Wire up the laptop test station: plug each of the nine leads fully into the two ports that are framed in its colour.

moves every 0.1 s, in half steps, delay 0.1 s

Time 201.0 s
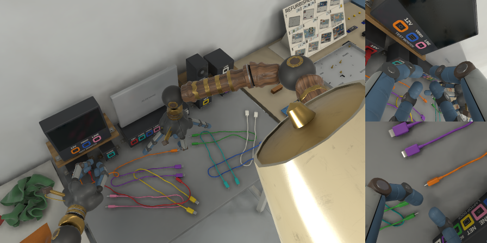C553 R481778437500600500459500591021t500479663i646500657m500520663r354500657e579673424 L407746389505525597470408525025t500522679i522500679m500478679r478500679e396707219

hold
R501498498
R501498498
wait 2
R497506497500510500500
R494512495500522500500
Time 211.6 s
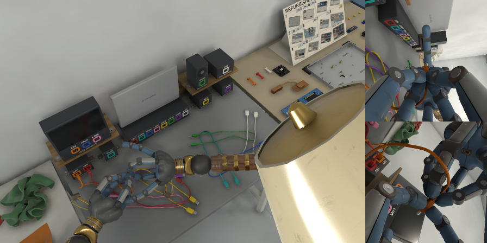C553 R435757391402487486513401498005t500488662i616500677m500512661r385500677e606746389 L434757384544507590450419530003t500511676i510500676m502488677r488502677e395710226

hold
Lr523498485
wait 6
L504498500
hold
L505500498
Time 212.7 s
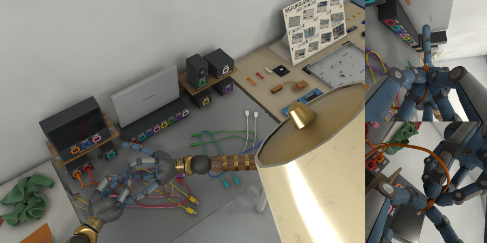C553 R435757391402487486513401498005t500488662i616500677m500512661r385500677e606746389 L434757384543507590450419530002t500510676i510500676m502488677r488502677e395710226

hold
Rt500507495m500488490 L504498500
R503498499t500502498m500496497
Rt500499500m500501500
Rt500499500m500501500
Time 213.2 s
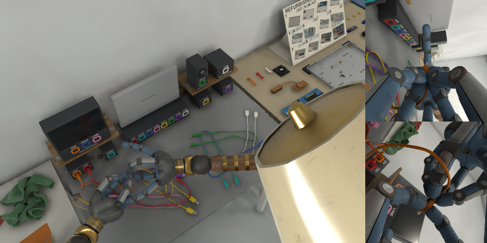C553 R435757391402487486513401498007t500486662i616500677m500513662r385500677e606746389 L434757384543507590450419530002t500510676i510500676m502489676r488502677e395710226

Rt500498500m500502500
Rt500498500m500502500
Rt500494500i507500497m500506500r493500497
Rt500494500i516500492r485500492
Ri517500490m500505501r478500488
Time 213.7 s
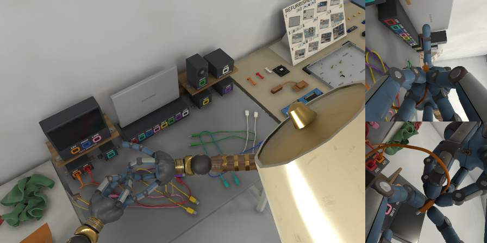C553 R435757391402487486513401498016t500482662i619500675m500517662r381500675e606746389 L434757384543507590450419530002t500510676i510500676m502489676r488502677e395710226

Rt500498501i516500489r480500488 Lt500503503i504500503m498497502r498498502
Ri515500489r486500490 Lt500498499i495500498m498506497r508498496
Ri512500491r492500493 Lt500490494i485500491m498517490r518498489
Lt500484490i477500485m498525484r526498483
Ri504500497 Li478500485
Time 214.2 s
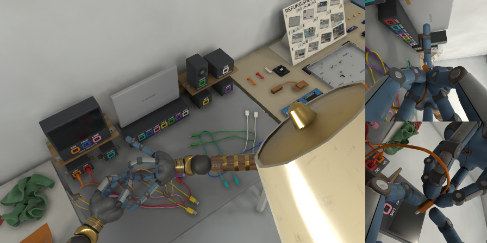C553 R435757391402487486513401498023t500478663i644500659m500521663r358500661e606746389 L434757384543507590450419530003t500510677i510500676m502488677r488502678e395710226

Rr495500496 Lr524498484
hold
Lt500502501i502500501m498500500r501498500
R504498500r499500499 Lt500496498i492500496m498509495r511498494
R515500500 Lt500489493i482500489m498519488r520498487
